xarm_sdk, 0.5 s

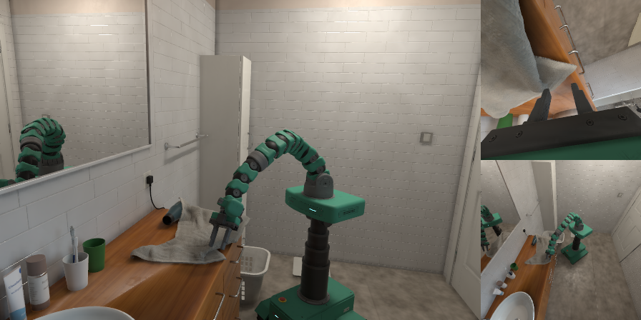R 788 186 235, 53 31 -79, -50 86 1, 40. Camera 1345 1153 799, -55 -81 -20, -83 55 3
arm.set_servo_cartesian([788.0, 186.2, 235.0, 179.4, 37.9, -150.2])
arm.set_gripper_position(311)

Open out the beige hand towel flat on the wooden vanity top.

arm.set_servo_cartesian([788.6, 188.7, 225.9, 179.4, 37.1, -147.7])
